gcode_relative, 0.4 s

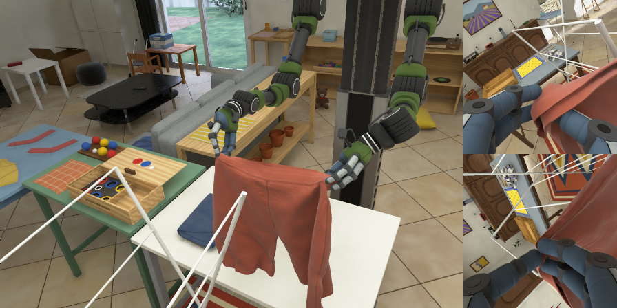R 915 -163 1311, 80 23 -56, -60 26 -75, 0, tips 0 -6 141, 12 7 144, -12 6 145. L 914 178 1310, 93 -26 -27, -37 -76 -54, 0, tips 0 5 142, 12 -7 144, -12 -6 144. Base. Camera 1619 397 1852, -69 -50 -52, -54 84 -9

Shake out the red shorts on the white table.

T1 G91 G1 X-16.3 Y-1.7 Z-17.5 A-0.5 B1.4 C-0.5 S0.0
T2 G91 G1 X-16.6 Y-1.0 Z-17.0 A0.1 B1.4 C0.5 S0.0
